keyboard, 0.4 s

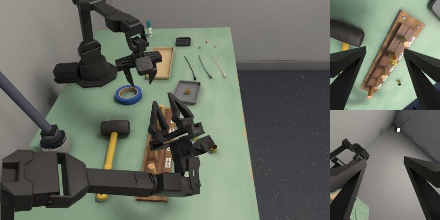R -33 438 536, -23 -59 78, 69 -66 -30, 54. L -122 588 827, 0 100 -2, 95 1 30, 54. Camera 774, -5 65 76, 100 7 0

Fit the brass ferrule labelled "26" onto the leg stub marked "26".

esc
